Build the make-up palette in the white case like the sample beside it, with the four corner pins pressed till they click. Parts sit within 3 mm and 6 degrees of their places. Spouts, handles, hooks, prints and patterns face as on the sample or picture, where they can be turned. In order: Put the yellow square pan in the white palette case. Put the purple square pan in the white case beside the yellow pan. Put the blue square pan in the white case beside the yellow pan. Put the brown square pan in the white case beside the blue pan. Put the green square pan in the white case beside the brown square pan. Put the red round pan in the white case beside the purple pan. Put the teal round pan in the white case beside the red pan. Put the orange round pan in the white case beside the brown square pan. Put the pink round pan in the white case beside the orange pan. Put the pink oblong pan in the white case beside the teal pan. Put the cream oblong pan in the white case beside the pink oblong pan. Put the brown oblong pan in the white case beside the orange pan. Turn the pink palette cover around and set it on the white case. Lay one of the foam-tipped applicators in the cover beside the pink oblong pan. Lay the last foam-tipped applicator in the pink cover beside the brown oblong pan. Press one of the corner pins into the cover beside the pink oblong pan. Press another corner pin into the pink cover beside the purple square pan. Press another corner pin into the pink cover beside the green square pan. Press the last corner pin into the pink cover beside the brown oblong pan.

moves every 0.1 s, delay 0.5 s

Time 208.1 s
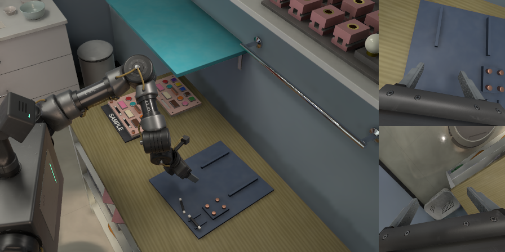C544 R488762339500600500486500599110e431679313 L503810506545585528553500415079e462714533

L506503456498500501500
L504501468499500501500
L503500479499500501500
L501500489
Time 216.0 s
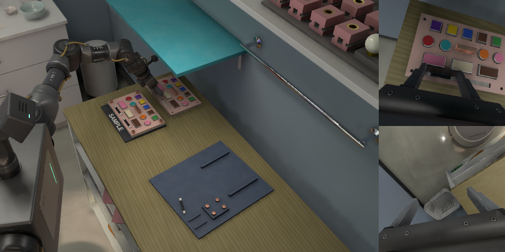C544 R488762339500600500486500599110e431679313 L467817640541588525551501414068e384740597

L500500500500501500506
hold
L500500500500500500500
hold
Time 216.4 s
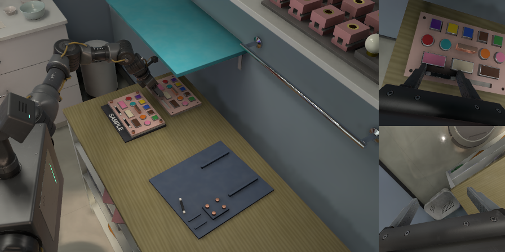C544 R488762339500600500486500599110e431679313 L467817639541588525551501414068e384740597

L500496500
L500489499
L501487495
L503490487499501499500
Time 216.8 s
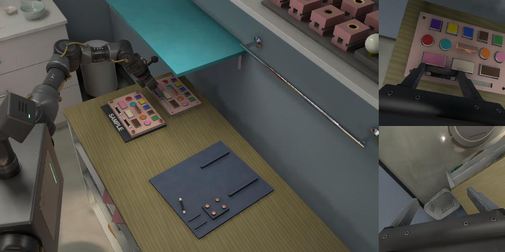C544 R488762339500600500486500599110e431679313 L467817640541588525550501414074e384740597

L505494476500502500505
L507496464500503500500
L509495455500503500500
L510495449500503500500
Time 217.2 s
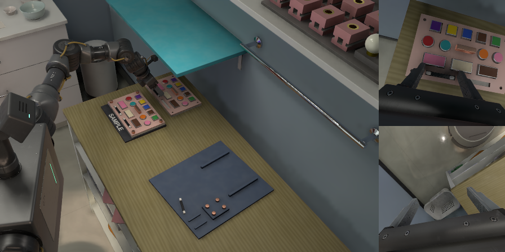C544 R488762339500600500486500599110e431679313 L467815639541588525551501414074e383740597

L511495445500503500500
L512496443e511493499
L512497443499503500500e516491499
L512499443499503500500e521490498
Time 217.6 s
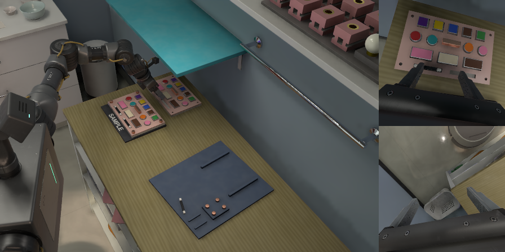C544 R488762339500600500486500599110e431679313 L469813628542587524548500413079e381740597

L511500443499503500500
L511500444500503501500
L512500444500503501500
L512500443500503500500
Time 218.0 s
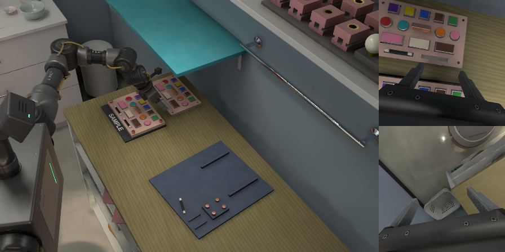C544 R488762339500600500486500599110e431679313 L473811607543587523546500411079e382739597

L512500444499503500500
L511500444499503500500e546485484
L511501444500503500500
L511501443500503500500
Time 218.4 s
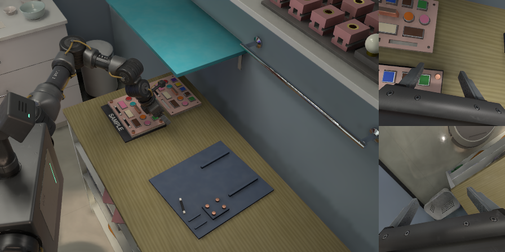C544 R488762339500600500486500599110e431679313 L477811584544588521542500409079e391735596

L512501443500503500500
L512500443500503500500
L511500444500503500500e553488461
L511500443e552489456
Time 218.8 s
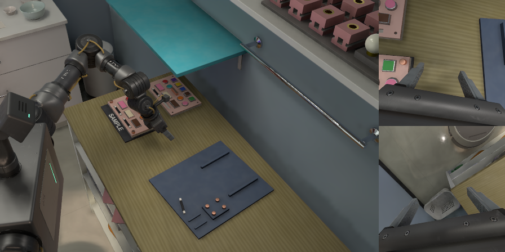C544 R488762339500600500486500599110e431679313 L482811562545588518538500408079e408731592

L511501444500502501500e548488453
L512501443500503501500e545483445
L512501445500503500500e540482442
L512501444500503500500
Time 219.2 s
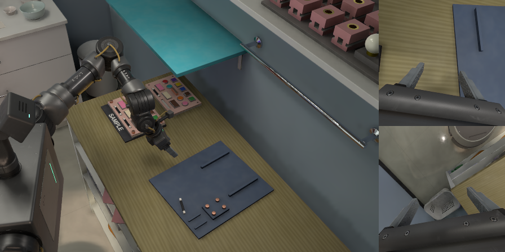C544 R488762339500600500486500599110e431679313 L486811539545587517535500406079e429726580

L511502444500503500500
L511503443499503500500e526499445
L510503447499503500500e520491444
L509503454500503500500e514490450
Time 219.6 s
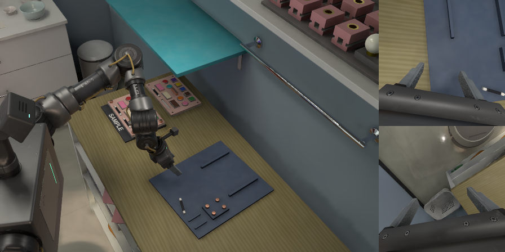C544 R488762339500600500486500599110e431679313 L490812517545588515531500405079e449721561

L508501463
L505502474500502500500
L503501485
L501501494
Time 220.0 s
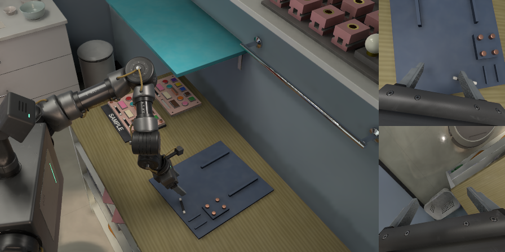C544 R488762339500600500486500599110e431679313 L494813494546588513528500404079e462718538

hold
hold
L500504499
L500509498500501500500
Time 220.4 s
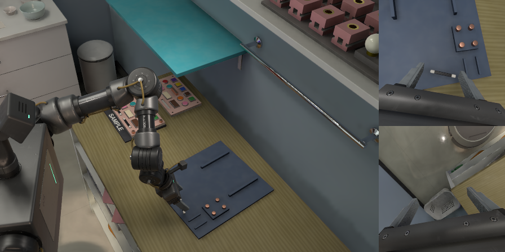C544 R488762338500600500486500599110e431679313 L497813480546588512525501403079e466716521

L500512499
L500511499
L500510500
L500507500
L500504500
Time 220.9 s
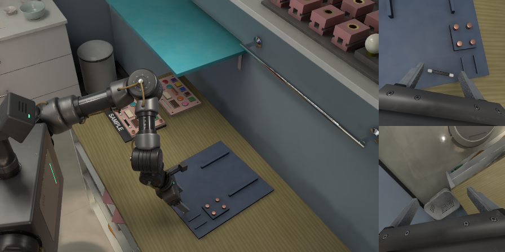C544 R488762339500600500486500599110e431679313 L497814479546588512525500403079e467717520

hold
hold
L500500500500500500497
L500500500500500500496
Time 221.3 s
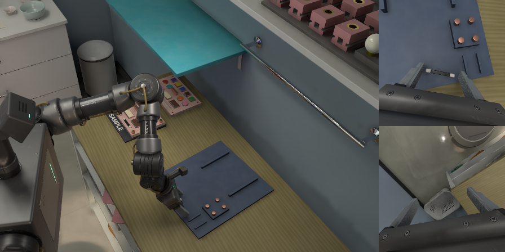C544 R488762339500600500486500599110e431679313 L497819479546588512524500403079e468720519

hold
L499500500500500500497
hold
L500499500500500500497
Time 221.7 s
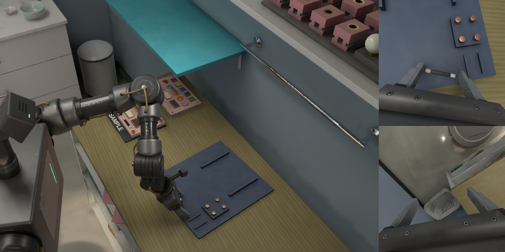C544 R488762339500600500486500599110e431679313 L497820479546588512524500403079e468721519

hold
L500500501500500500497
hold
hold
